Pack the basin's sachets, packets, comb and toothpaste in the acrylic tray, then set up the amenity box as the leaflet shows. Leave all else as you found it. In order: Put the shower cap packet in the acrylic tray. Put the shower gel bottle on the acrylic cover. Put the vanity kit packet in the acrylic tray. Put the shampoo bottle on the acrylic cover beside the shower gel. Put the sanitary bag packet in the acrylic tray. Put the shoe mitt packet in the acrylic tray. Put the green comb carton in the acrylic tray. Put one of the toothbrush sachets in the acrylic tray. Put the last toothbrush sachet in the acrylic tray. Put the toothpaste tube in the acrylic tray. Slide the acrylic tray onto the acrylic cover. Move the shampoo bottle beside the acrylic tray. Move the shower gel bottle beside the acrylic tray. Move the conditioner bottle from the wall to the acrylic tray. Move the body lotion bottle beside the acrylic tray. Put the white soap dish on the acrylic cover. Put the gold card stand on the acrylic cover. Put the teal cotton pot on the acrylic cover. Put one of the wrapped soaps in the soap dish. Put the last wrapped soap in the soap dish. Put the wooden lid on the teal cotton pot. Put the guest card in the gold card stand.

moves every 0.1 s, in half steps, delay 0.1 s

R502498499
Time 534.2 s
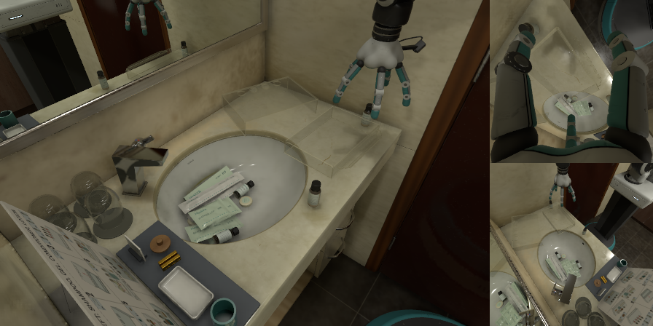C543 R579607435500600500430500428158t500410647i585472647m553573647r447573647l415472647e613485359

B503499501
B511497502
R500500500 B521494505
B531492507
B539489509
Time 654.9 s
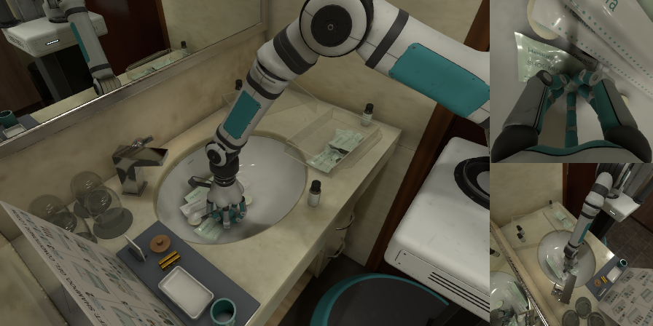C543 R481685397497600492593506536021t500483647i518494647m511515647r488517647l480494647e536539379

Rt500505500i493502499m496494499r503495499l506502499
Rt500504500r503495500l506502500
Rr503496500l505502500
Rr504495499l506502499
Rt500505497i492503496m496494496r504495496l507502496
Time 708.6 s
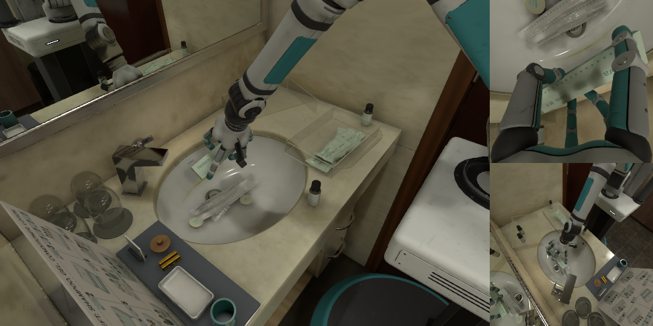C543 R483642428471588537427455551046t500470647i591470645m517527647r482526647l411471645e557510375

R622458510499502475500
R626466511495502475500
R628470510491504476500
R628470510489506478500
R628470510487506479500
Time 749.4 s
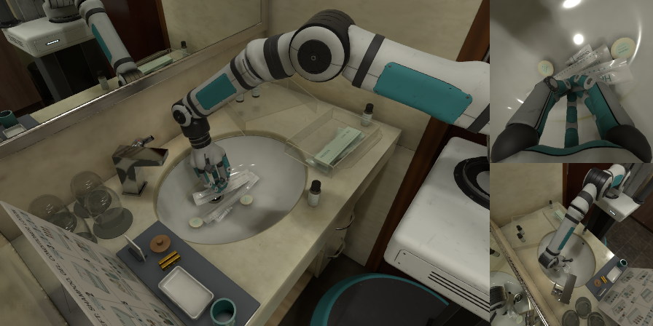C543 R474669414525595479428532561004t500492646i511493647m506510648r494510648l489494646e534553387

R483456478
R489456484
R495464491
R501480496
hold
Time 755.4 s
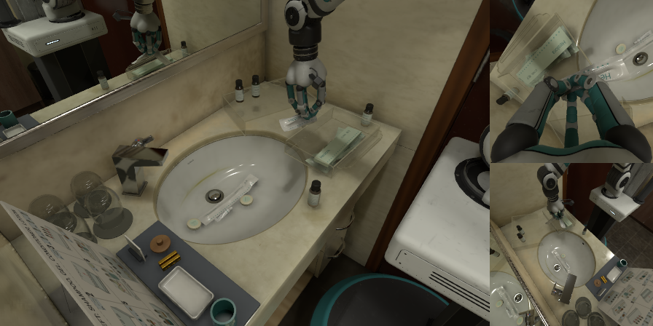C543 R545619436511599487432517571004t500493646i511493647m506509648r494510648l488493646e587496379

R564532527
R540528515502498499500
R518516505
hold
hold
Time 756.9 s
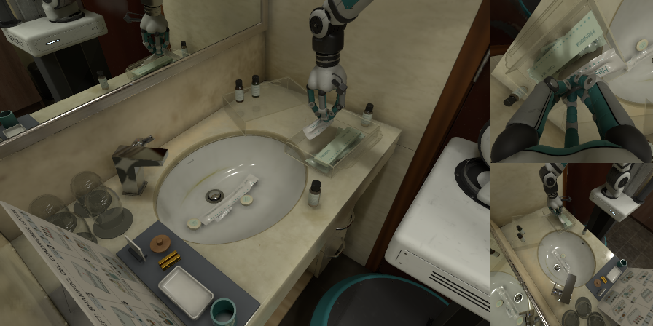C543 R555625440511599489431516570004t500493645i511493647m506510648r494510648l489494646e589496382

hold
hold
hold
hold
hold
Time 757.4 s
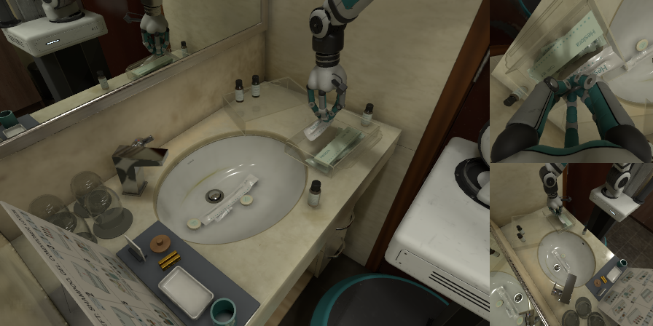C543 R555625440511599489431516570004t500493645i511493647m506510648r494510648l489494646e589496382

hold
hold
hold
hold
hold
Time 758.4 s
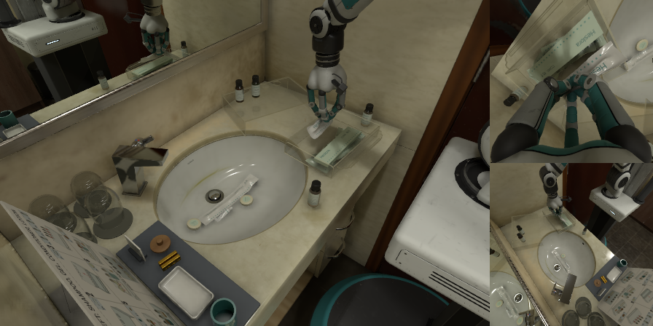C543 R555625440511599489431516570004t500493645i511493647m506509648r494510648l489494646e589496382

hold
hold
hold
hold
hold
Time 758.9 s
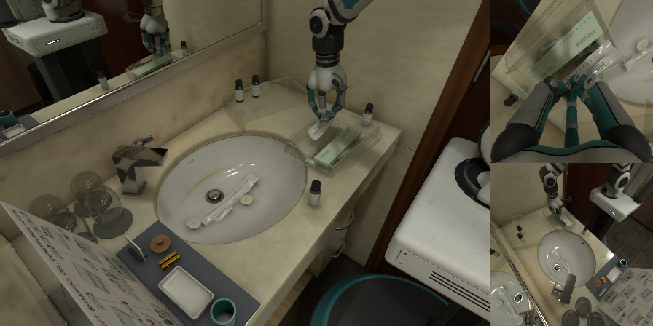C543 R555625440511599489431516570003t500493645i511493647m506509648r494510648l489494646e589496382

hold
hold
hold
hold
hold
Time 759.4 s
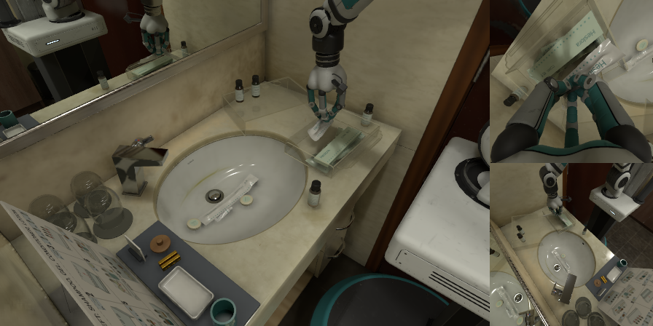C543 R555625440511599489431516570004t500493645i511493647m506509648r495510648l489494646e589496382

hold
hold
hold
hold
hold
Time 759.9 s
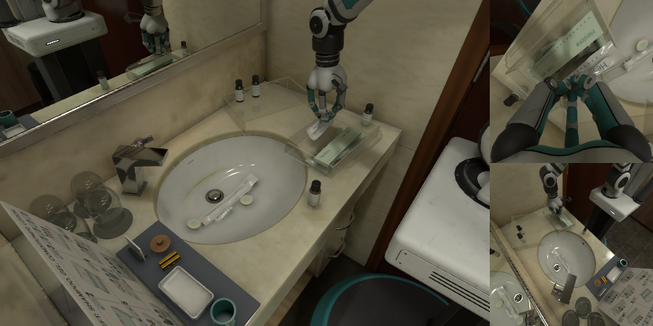C543 R555625440511599489431516570004t500493645i511493647m506509648r495510648l489494646e589496382

hold
R502496499496502495500
R502492499490504486500
R504490499484508480500
R504488499480510475500
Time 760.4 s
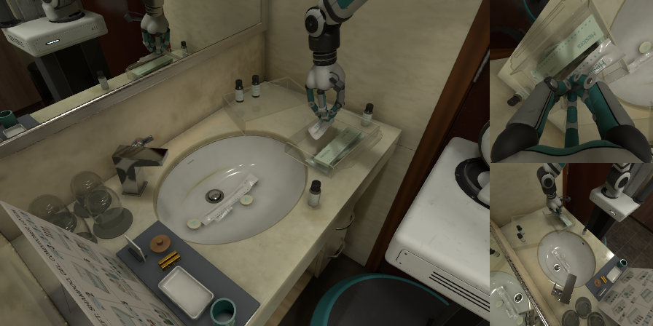C543 R555624439517597483434524571004t500494645i511493647m507510648r495510648l489494646e587498383

R503486497480510475500
R503488497482508476500
R505490496486506481500
R503494497490504486500
R504496499493504492500
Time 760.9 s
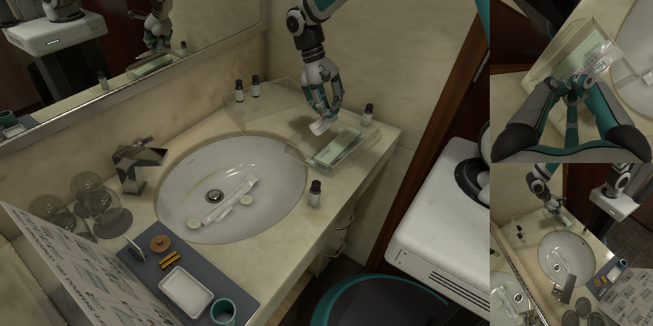C543 R556621438534588467446547570004t500494645i511492647m506510648r495510648l488494646e581504391

hold
hold
hold
hold
hold
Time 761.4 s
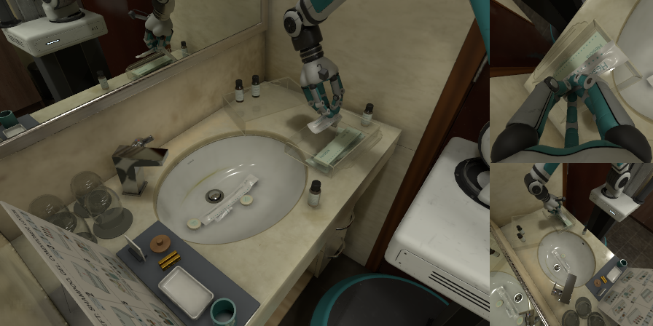C543 R557621438536586465448550570004t500494645i511493647m506510648r494510648l489494646e580506393

hold
hold
hold
hold
hold
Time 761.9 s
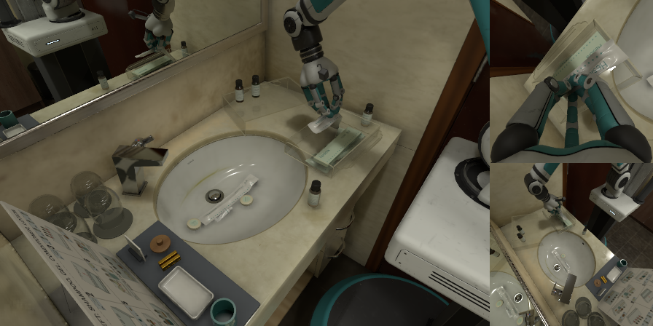C543 R556621438536586465448550570004t500494645i511492647m507510648r495511648l489494646e580506393

hold
hold
hold
hold
hold
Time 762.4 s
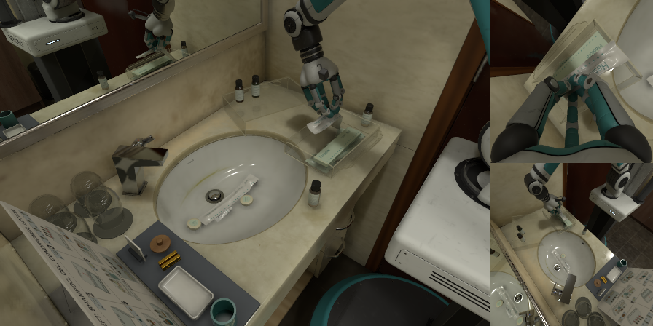C543 R556621438536586465448550570004t500494645i511492647m508510648r495511648l489494646e580506393

hold
hold
hold
hold
hold
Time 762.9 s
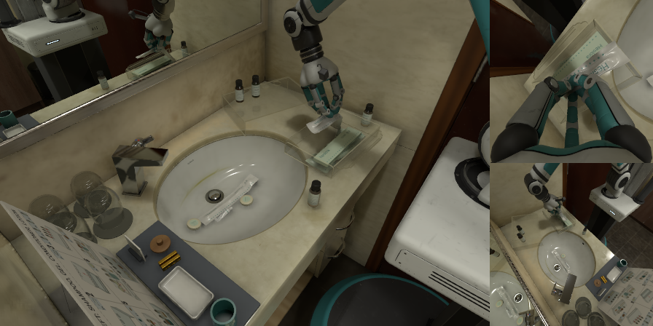C543 R556621438536586465448550570004t500494645i511493647m508510648r495511648l489494646e580506393

hold
hold
hold
hold
hold
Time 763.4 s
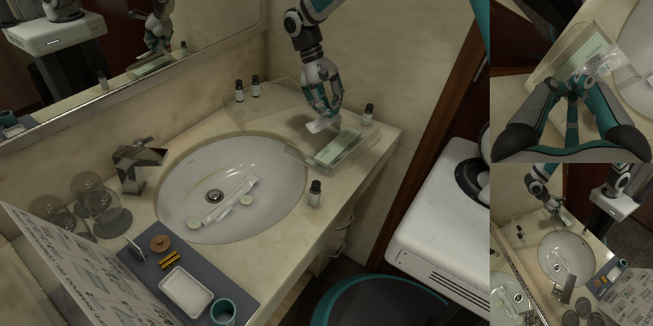C543 R556621438536586465448550570004t500494644i511493647m507510648r495511648l489495646e580506393

hold
hold
hold
hold
hold
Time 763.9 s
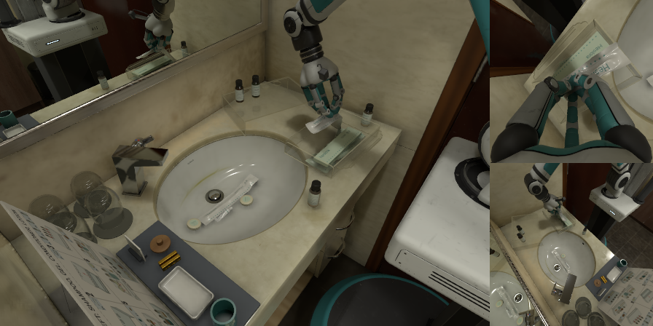C543 R556621438536586465448550570004t500494644i511493647m507510648r495511648l489494646e580506393

hold
hold
hold
hold
hold
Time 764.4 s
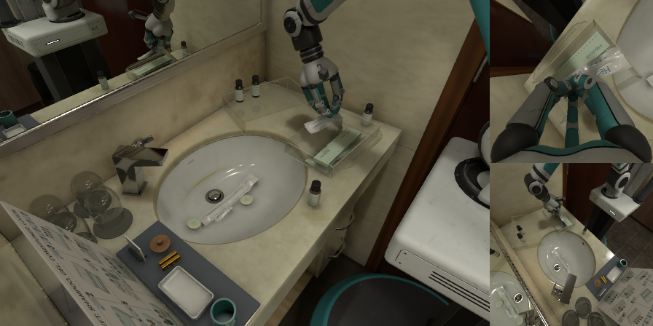C543 R556621438536586465448550570004t500494644i511494647m506510648r495511648l489495646e580506393

hold
hold
R513492509
R527486519502504499500
R535490525
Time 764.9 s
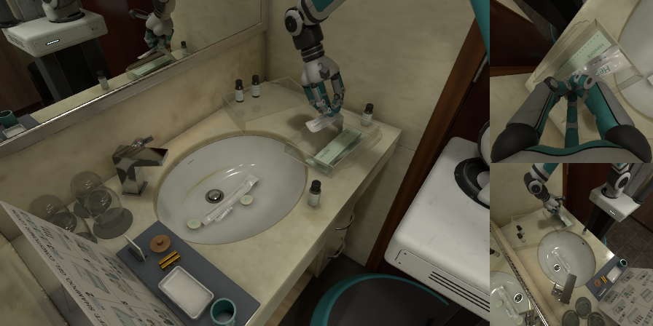C543 R558620440536586465449550570004t500495644i511493647m506510648r494511648l489495646e580506393

R532500524502502499500
R519514515
R506524505
R494528493502500501500
R485528486503500503500
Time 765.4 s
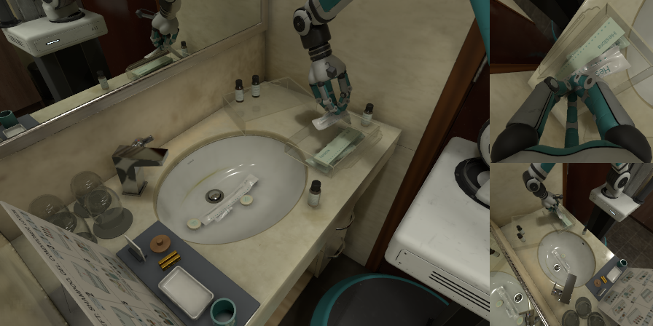C543 R562624444535587465450549572004t500495644i511493647m506510648r494511648l489495646e581507396

R482526482504498505500
R482528482504498507500
R485530486507498508500
R488530489510498512500
R488530489512498513500
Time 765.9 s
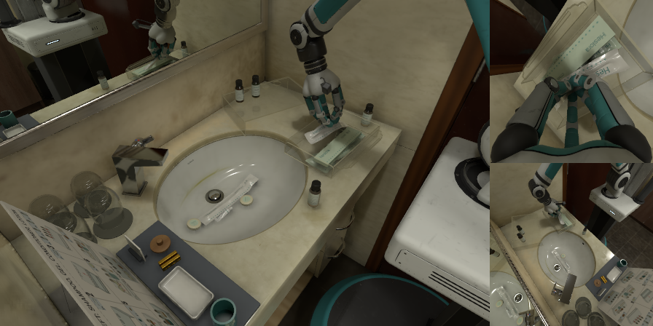C543 R558631440531590470446543573004t500494644i511493647m506510648r495511648l489495646e580507395

R489530491513496515500
R489530493513496515500
R493530496513496517500
R495528497513496517500
R498526499513496515500
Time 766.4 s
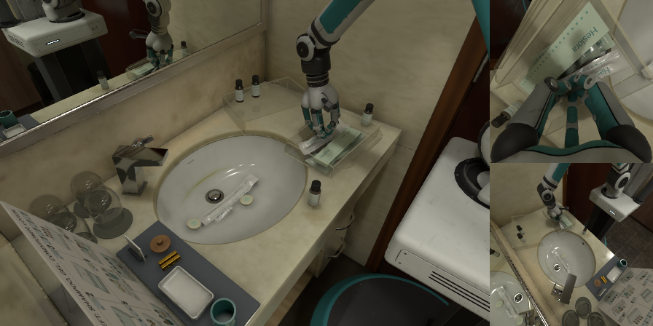C543 R554641439518597482439525575004t500494644i511493647m506510648r494511648l489495646e581505392

R499522498512496513500
R501518498509496510500
R501510498
hold
R500498500501500502500
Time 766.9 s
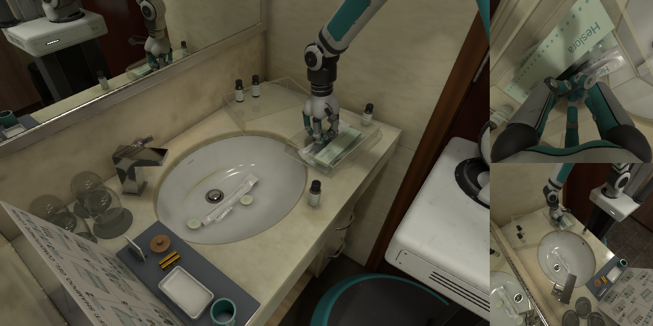C543 R554645439512599489435516574004t500494644i511494647m507510648r495511648l489495646e582504392

hold
hold
hold
hold
hold
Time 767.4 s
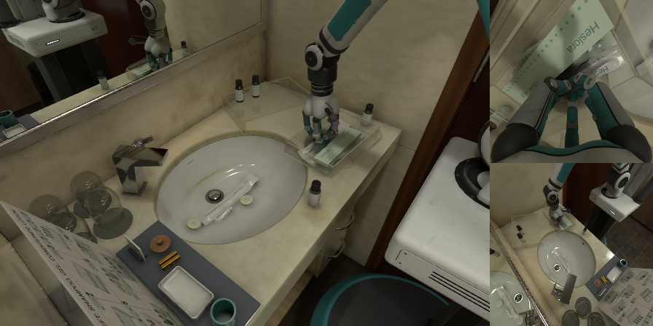C543 R554645439511599489435515575004t500494645i511494647m507510648r495511648l489495646e582504392

R502500499
hold
R502500499
hold
hold
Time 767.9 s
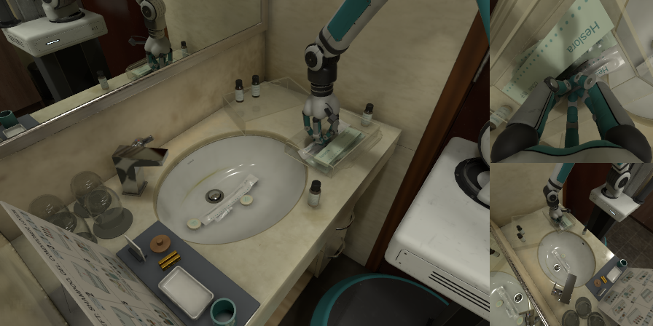C543 R554645439511599489435515575004t500494645i511494647m507510648r495511648l489495646e582504392

hold
hold
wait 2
R505498494
R508498491
R508500493
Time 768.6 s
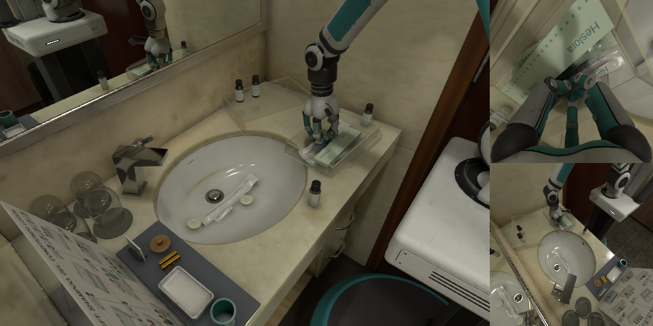C543 R554645438511599489435515575004t500494645i511493647m507510648r495511648l489495646e582504391

R505500496
hold
hold
hold
Rt500501499i493505495m495492494r504491494l506504496
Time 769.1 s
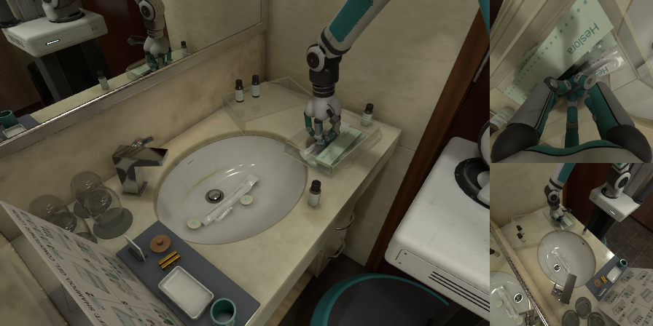C543 R555645438511599489435515575004t500494645i511494647m506510648r495511648l489495646e582504391

Rt500491501i502502498m501500497r498499497l497501499
Rt500485501i510499499m507509498r492507498l490498500
Rt500484502i512499500m508511500r491510500l488498501
Rt500487502i512498501m508511501r492511501l490498501
Ri506499501m504506501r496506501l495499501
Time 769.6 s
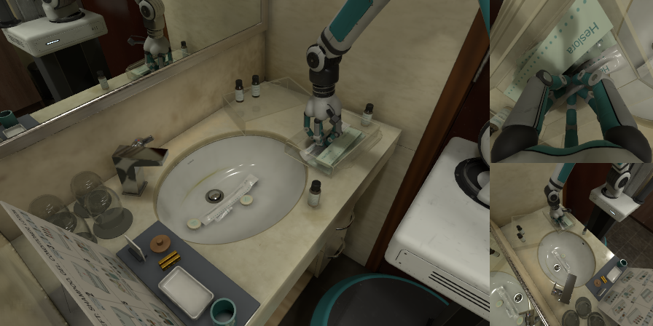C543 R555645438511599489435515575026t500479646i520493646m512517646r488517646l479493646e582504391

Rm502502500r499502500
hold
R501498502
R497496505
R495492506
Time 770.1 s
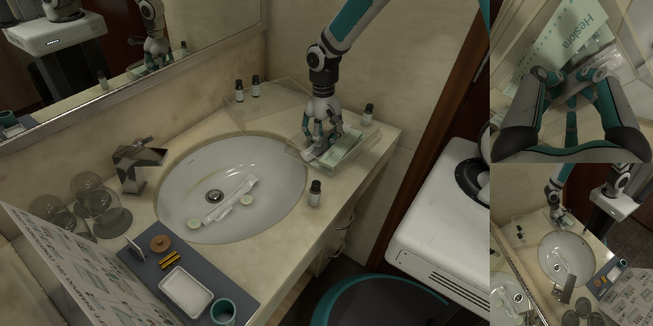C543 R555645438511599489435515575034t500475647i524492647m515520646r485521647l476492647e582504391

R495490506
R495486506
R497480503
R498468501503500503500
R499454496506500507500
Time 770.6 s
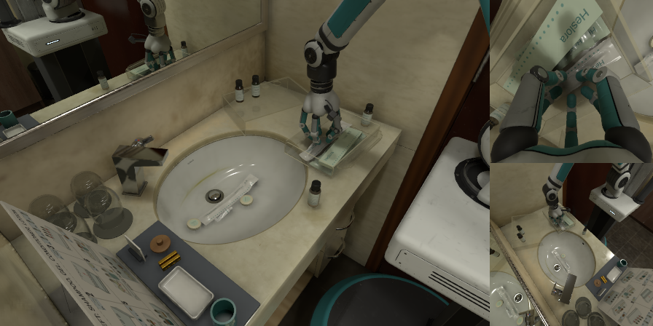C543 R553642439511599489435515575034t500475647i524492647m515520646r485521647l476492647e583502389

R500450494509500508500
R502456493509500508500
R501472496
R501488498501500502500
hold
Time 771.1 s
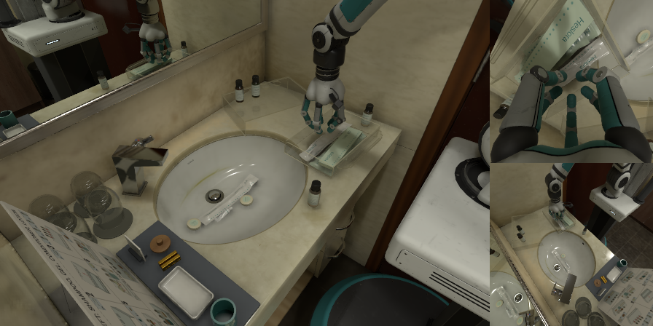C543 R553632438505600495434507575034t500475647i524492647m515520646r485521647l476492647e588497382

hold
hold
hold
hold
hold
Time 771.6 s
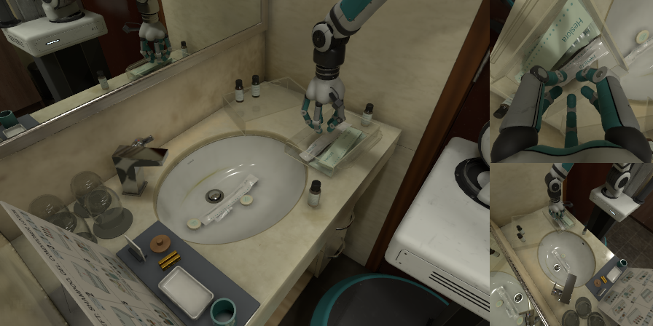C543 R553632438505600495434507575034t500475647i524492647m515520646r485521647l476492647e588497382

hold
hold
hold
hold
hold
R498474499503502503500t500498500i502499500m501502500r499501500l498499500
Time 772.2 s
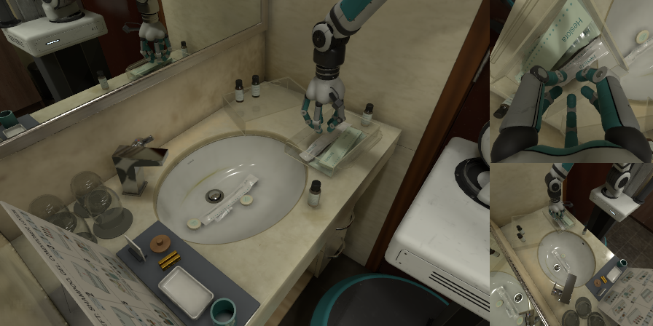C543 R553632438505600495434507575034t500475647i524492647m515520646r485521647l476492647e588497382

R491446497508502506500t500494500i505498500m503504500r497504500l494498500
R486412494513502509500t500491500i508497500m505507500r495507500l491497500
R481390493516504512500t500490500i510497500m506509500r493509500l490497500
R475372495519506515500t500489500i511497500m507510500r493509500l489496500
R471368494519504515500t500492500i509497500r494507500l491497500
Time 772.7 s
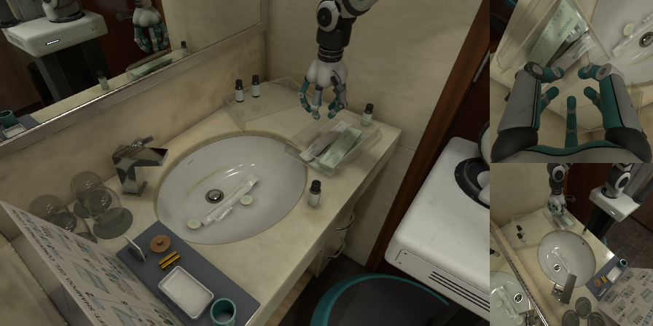C543 R549612438497600506437494577053t500465647i533489647m520528646r480528647l467489647e599489364

R456372492517500516500
R436386490515496514500
R409418487508492512500
R383452485500488508500
R368488485496486501500
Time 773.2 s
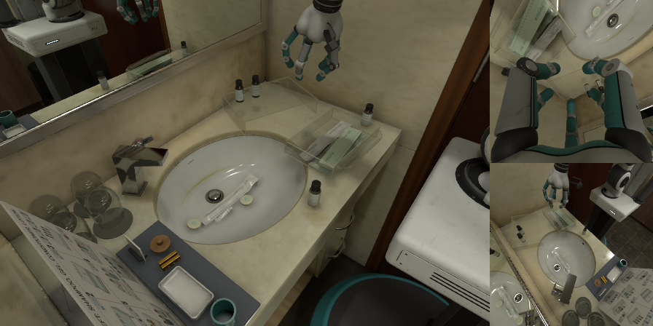C543 R531584435485597518436477574067t500458647i540487647m524534646r475533647l460487647e603487355

R368516485493488498500
R389558485487492491500
R416594490481498487500
R446622495480502481500
R470634498479506479500
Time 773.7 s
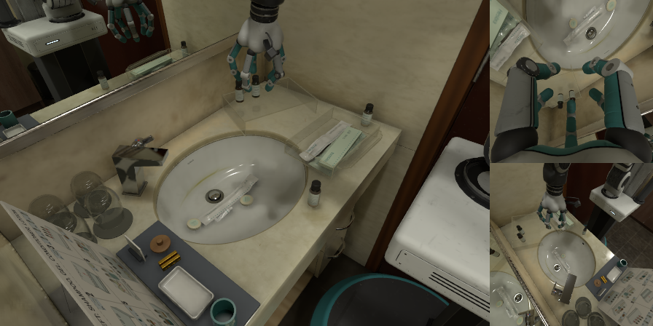C543 R503594431490599508430488571067t500458647i540487647m524534646r475534647l460487647e584493368

R485638500481510478500
R487636500484510480500
R485636498484508482500
R485638498486508481500
R485638500489510483500
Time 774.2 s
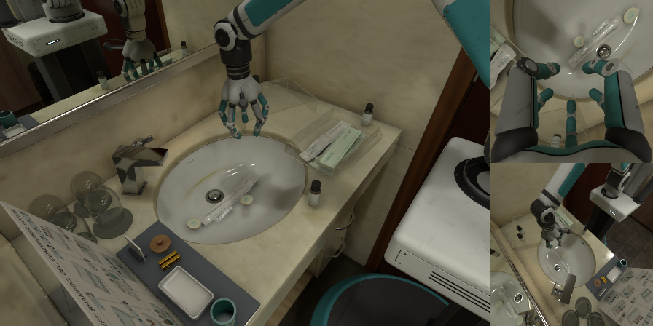C543 R497630431510599490436514575067t500458647i540487647m524534646r475534647l460487647e560513385

R485636498489510484500
R487626500492508486500
R489610499495506489500
R493580498496504495500
R496552499499504498500
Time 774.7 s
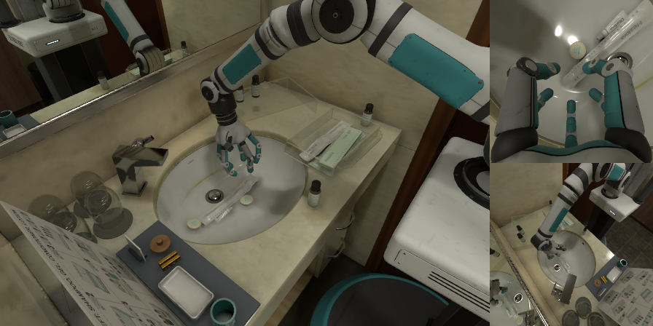C543 R493665430524595480445531578067t500458647i540487647m524534646r475534647l460487647e543543395

R498524501
hold
R502498501
hold
hold
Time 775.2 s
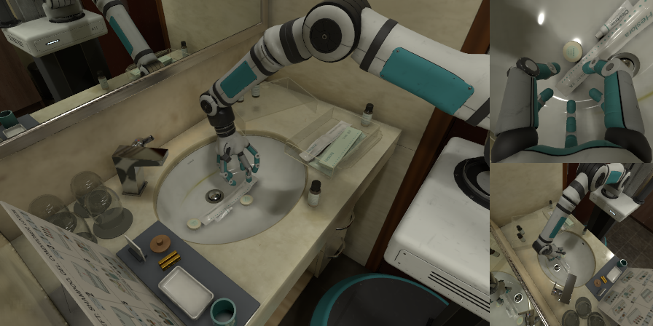C543 R492672430525595479447531579067t500458647i540487647m524534646r475534647l460487647e541549397

R502498499
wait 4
R502496501
hold
hold
hold
R498508501500514500500
R492520502500528500500
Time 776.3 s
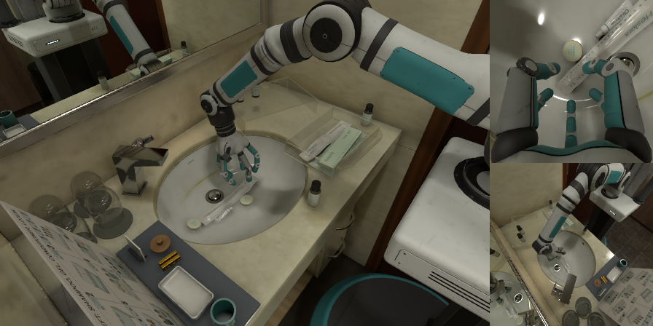C543 R492672430525595479448531579067t500458647i540487647m524534646r475534647l460487647e541550397

R490530503502538499500
R490534501501538498500
R494534500500526500500
R500532500
R509522495500502500500
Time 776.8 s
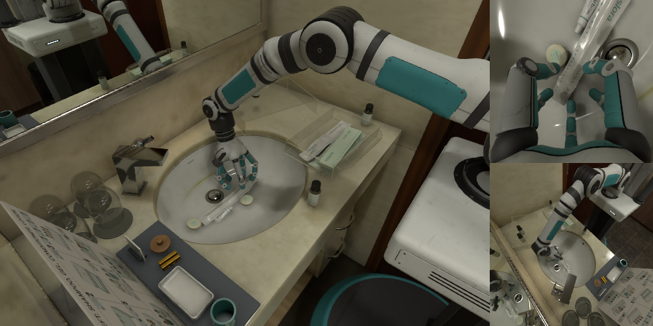C543 R489681430519594473472531591067t500458647i540487647m524534646r475534647l460487647e541558400

R516510489
R520502484
R517498480501500502500
R504498480
R494500481
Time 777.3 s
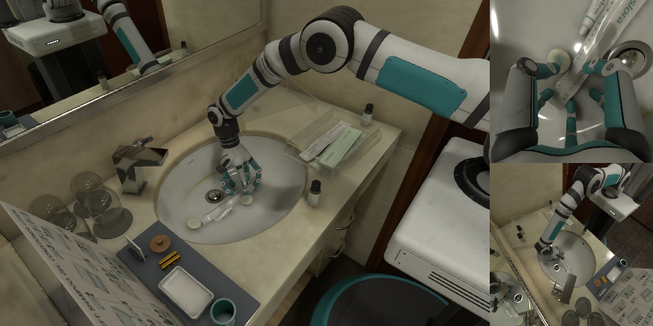C543 R492683427519595473472531591067t500458647i540487647m524534646r475534647l460487647e541555399

R488500481
R486500481
R486500481
R489500484
R495500491
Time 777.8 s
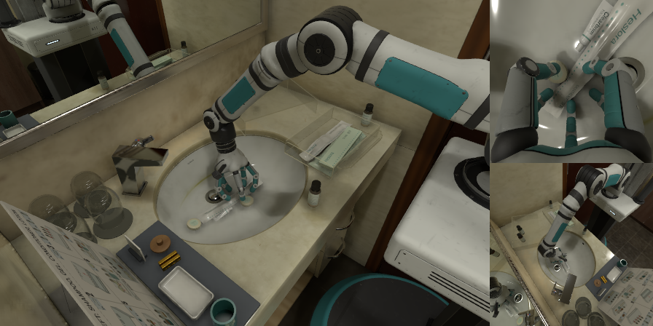C543 R489684422519595474472531591067t500458647i540487647m524534646r475534647l460487647e539555396

R499498496
hold
hold
R502498501
hold
hold
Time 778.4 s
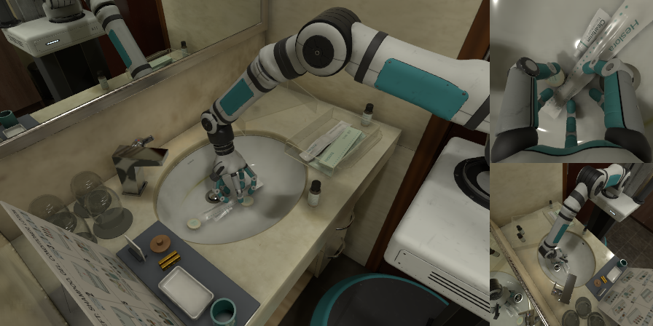C543 R488684421519595474472531591067t500458647i540487647m524534646r475534647l460487647e539555396

hold
R497486503500498500500t500504500i496501500m498497500r503497500l504501500
R491476505502496501500t500507500i493502500m496495500r505494500l507502500
R489478499508486506500t500510500i490503500m494492500r506492500l510503500
R492488488511474509500t500510500i489504500m494491500r506491500l511504500
R494494481514468513500t500503499i495502499m497496499r503496499l505502499
